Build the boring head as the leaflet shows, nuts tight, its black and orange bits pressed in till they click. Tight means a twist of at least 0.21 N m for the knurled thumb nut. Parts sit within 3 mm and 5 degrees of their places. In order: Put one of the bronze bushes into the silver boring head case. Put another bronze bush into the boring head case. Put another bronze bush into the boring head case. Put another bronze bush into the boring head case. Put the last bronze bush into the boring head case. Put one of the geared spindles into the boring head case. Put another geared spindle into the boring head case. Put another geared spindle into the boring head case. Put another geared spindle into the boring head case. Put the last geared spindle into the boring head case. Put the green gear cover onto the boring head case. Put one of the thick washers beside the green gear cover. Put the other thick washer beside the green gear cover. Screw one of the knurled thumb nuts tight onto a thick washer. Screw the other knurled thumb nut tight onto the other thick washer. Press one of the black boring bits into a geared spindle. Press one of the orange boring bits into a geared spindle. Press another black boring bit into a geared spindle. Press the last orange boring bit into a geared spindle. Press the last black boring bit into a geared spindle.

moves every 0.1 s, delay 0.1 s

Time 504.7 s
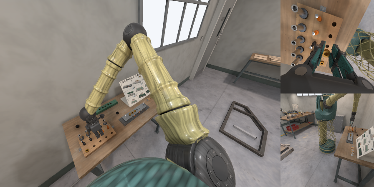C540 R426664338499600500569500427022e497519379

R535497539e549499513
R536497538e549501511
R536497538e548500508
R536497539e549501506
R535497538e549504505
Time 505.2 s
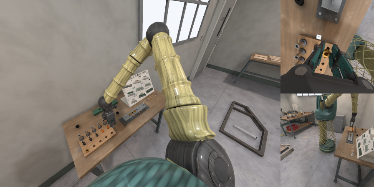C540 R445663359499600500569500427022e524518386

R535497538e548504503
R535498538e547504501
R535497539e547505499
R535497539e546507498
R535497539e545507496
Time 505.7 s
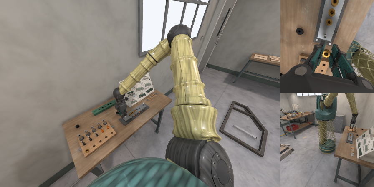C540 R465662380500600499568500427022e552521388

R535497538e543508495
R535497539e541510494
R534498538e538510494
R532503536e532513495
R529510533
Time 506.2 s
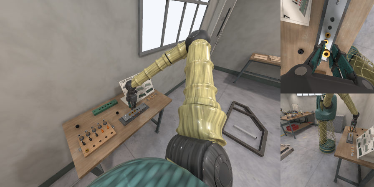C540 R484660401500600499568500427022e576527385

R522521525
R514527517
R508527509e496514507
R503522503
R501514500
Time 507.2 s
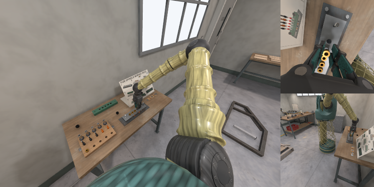C540 R494676413500600500568500427022e579536388

hold
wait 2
R500499499
R500498499
hold
hold
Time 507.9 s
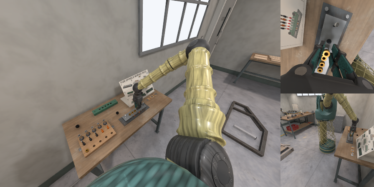C540 R494676413500600500568500427022e579536388

hold
R499502499
R499504499
R499506499
R500508500
R500510500
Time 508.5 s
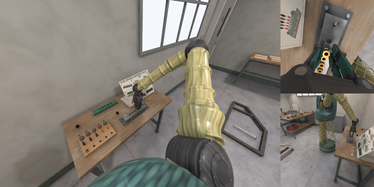C540 R494677413500600500568500427022e577537389

R500510499
R499506499
hold
hold
hold
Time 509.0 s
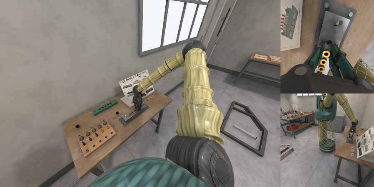C540 R494681413500600500568500427022e575538390

R500500500500500500512
hold
hold
hold
R499494499e507499498
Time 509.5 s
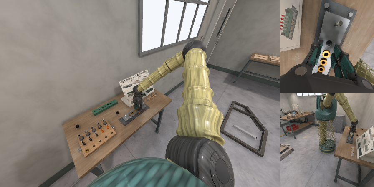C540 R494681413500600500568500427034e575538390

R499485499
R494474493
R485467483
R475468473e491481496
R468477466e480483500
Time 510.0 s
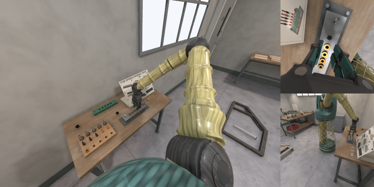C540 R491672410500600500568500427034e577533387

R465486462e470484502
R464493461e463484503
R463497460e459488504
R463499459e456490504
R462500459e453492503
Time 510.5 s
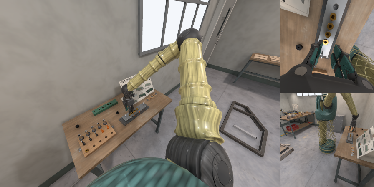C540 R473664390500600501568500427034e561524388

R462500459e452493502
R462500460e452495500
R463501460e451496498
R463501460e450497496
R462500460e450498494
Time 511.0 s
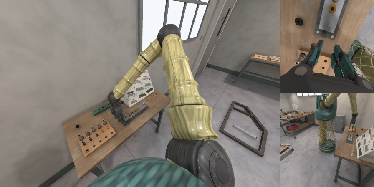C540 R453665368500600500568500427034e534520388

R462500460e451499492
R463501460e451500490
R463501460e452501489
R463501460e452502487
R463502461e452503485
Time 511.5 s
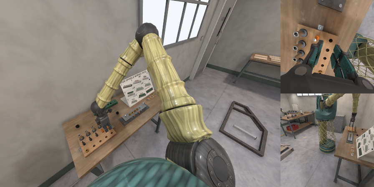C540 R433665346500600500569500427034e506519383

R463503461e453505484
R464507461e453509483
R464511462e453512481
R468519465e455517482
R473527471e458522484
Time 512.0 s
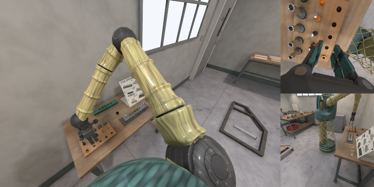C540 R414669325500600500569500427034e480523373

R482530480e467524489
R491527490e479522495
R497520498
R500511500
R501505500
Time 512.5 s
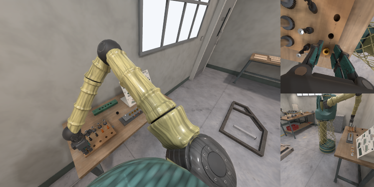C540 R405682315500600500569500427034e464534368

hold
R500501500
hold
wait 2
R501500501
R501500501500500500465
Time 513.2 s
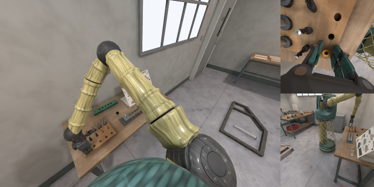C540 R405684315500600500569500427034e464535368

hold
R499500499
hold
R500498499
R500490500
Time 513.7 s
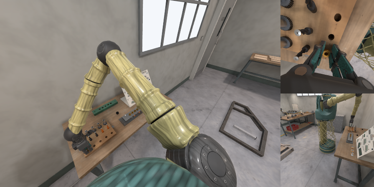C540 R405684316500600500569500427022e464535368

R501480502
R508470508e522479506
R516464516e534474511
R525468526e543477516
R532477533e547483519
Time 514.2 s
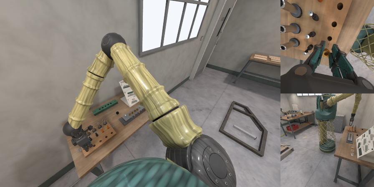C540 R409672319499600500569501427022e473526370

R535486536e549489520
R535490538e548491518
R536494538e547494516
R536495538e548496515
R537497538e548499513
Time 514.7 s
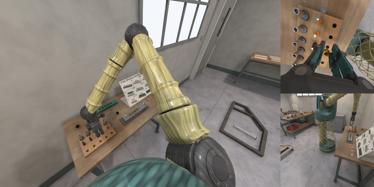C540 R427664339499600500569500427022e499519380

R537498539e549499511
R537498538e550501510
R536497538e549501508
R535497538e547501505
R535498538e548503504
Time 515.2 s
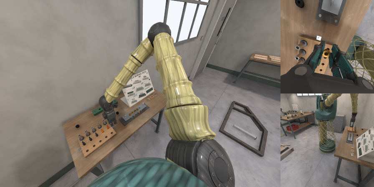C540 R446663360499600500569500427022e527519387

R535498538e549505502
R536497538e549505500
R536497538e548506499
R536497538e546507497
R535498538e544508496
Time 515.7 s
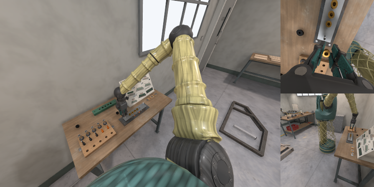C540 R466661381499600499569500427022e554522388

R535498538e543509495
R536499539e540510494
R536501539e539511493
R535505538e533514494
R533510537e528515496
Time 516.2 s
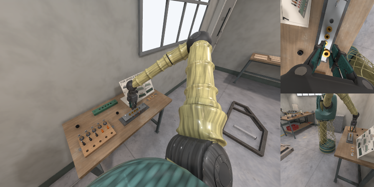C540 R485661402499600499568500427022e578528385

R529518533e518517500
R524524527e511516502
R515526516
R507522507
R502513502
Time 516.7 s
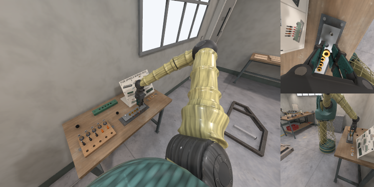C540 R499671417500600499568499427022e586537385

R500506500
R499502499
R499501499
hold
hold
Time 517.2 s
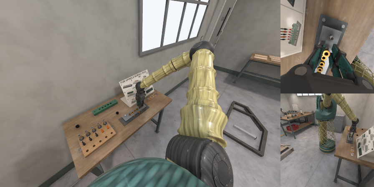C540 R500676418500600500568500427022e584538387

R499499499
hold
hold
R500501500
R500503500
R500506500
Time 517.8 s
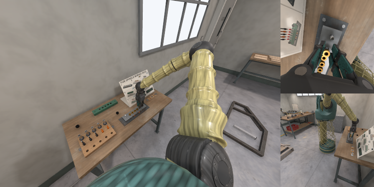C540 R500676418500600500568500427022e584538387

R500508500
R500510500
R500510500e498507503
R500506499
R500502499
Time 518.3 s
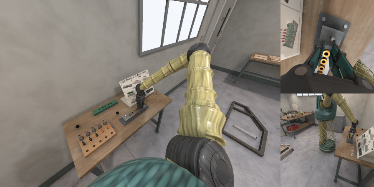C540 R500681418500600500568500427022e582540388

hold
hold
R500500500500500500512
hold
hold
hold
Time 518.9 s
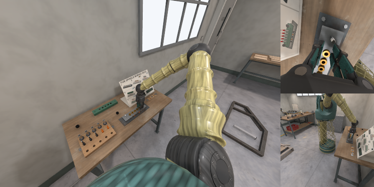C540 R500681418500600500568500427035e582541388

R499494499
R499486499
R495474497
R489463493e507484492
R478463487e497483495
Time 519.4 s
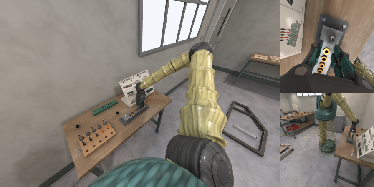C540 R499676418500600500568500427034e584538387

R467472480e482481500
R459483476e466482505
R456492475e461484507
R455496474e457489508
R455497473e456490507
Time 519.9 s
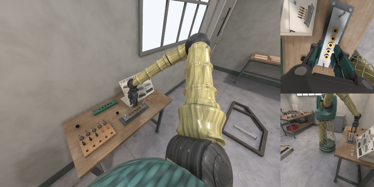C540 R482663408500600500568500427034e573529387

R455497473500500500497e455490505
R454497474e454492504
R453497474e456494503
R454497473
R455497474
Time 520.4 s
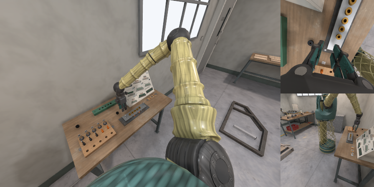C540 R458662393501600500568500427031e547524390

R455497474e456496497
R455497474e458499497
R456499474e457500496
R458503476e457502495
R464510479e460507495
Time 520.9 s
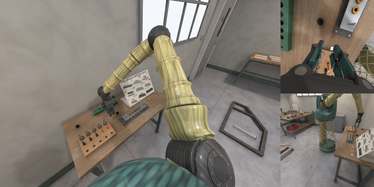C540 R433660379501600500568500427031e522522388

R473519484e467512498
R485528491
R493530496
R498526499
R500518500
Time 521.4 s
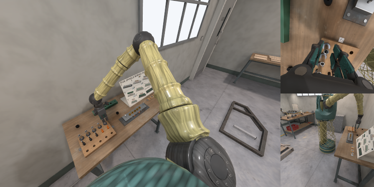C540 R421671372501600500568499427031e504528386

R501510500
R501504500
R500502500
hold
hold
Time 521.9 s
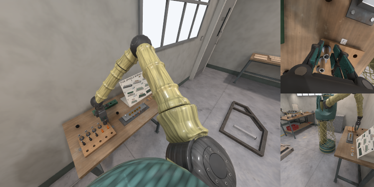C540 R421677372500600500568500427031e501531387

hold
R501500500
R502500500500500500468e504502502
hold
hold
hold
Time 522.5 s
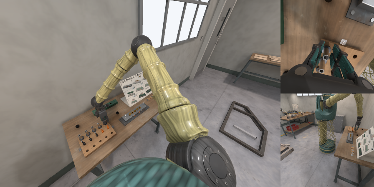C540 R421677372500600500568500427020e502532387

R499498499
R499490499
R502480500
R511469504
R522464509e538479501
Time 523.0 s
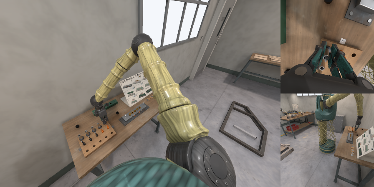C540 R422673372500600500568500427017e504529386

R533467514e549483503
R542475518e553486503
R546481519e555489502
R547484520e556492501
R548486520e556496499
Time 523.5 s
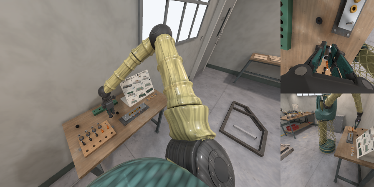C540 R440658380500600500568500427017e529520387

R549489521e557499498
R550494521
R550499521
R545510519500500500500e544511497
R537519515e532515500
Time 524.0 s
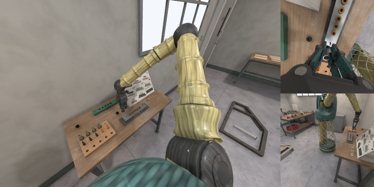C540 R466654391500600500568500427017e559520386

R523524510e513515504
R511522505e500511505
R504515501e495508504
R501507499
hold
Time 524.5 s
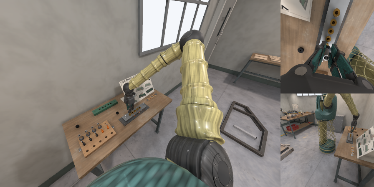C540 R477665396500600500569500427017e567527388

R500500499
R498500500
hold
hold
hold
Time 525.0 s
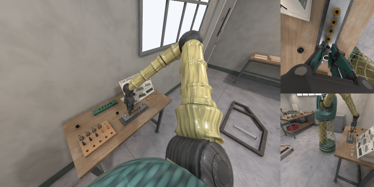C540 R477665396500600500568500427017e566527388

R499501500
R499504500
R499506500
R500508499
R500509499
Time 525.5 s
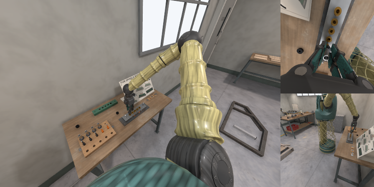C540 R477667396500600500569500427017e565528389

R500509499
R500508500
R500508499
hold
Re501502500
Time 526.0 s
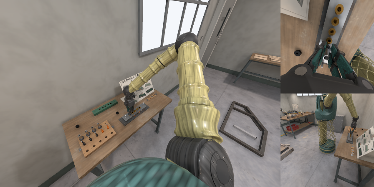C540 R477672396500600500568500427017e562530390

hold
hold
R499500500500500500511
hold
hold
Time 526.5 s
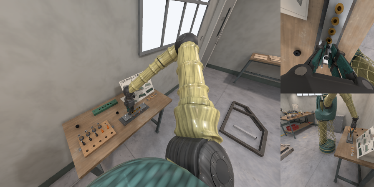C540 R476672396500600500569500427018e562530390

R500500499
R500498499
R500491500
R500482500
R499471498e513487492
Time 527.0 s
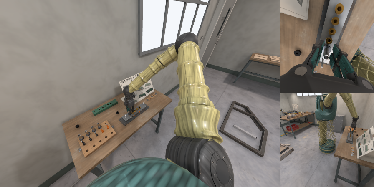C540 R476671396500600500569500427028e562529390

R495463497e514486491
R485463493e502485493
R475468487e486482495
R463482482e467486500
R457495478e455490503
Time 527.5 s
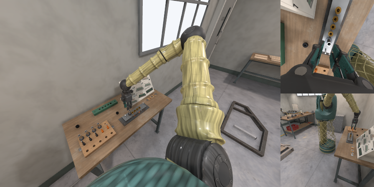C540 R471654393499600500568501427028e564521386

R455503477e448495504
R455505477e448497503
R454506477e448500502
R453507477e448502500
R453507476500499500500e449503498
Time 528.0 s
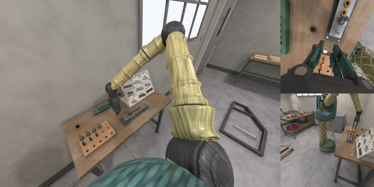C540 R447654381500600500568500427028e538518387

R454506476e450504496
R454507477e452505495
R455509478e453508494
R460515480e456511494
R467522483e460515495
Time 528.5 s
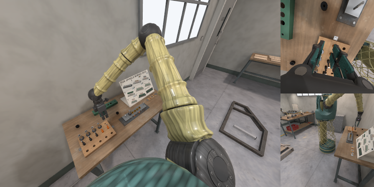C540 R423658369501600500569499428028e510520384

R479529489e468518498
R489532495e478519501
R497528499e486517502
R500522500e491513502
R500513500e495508501
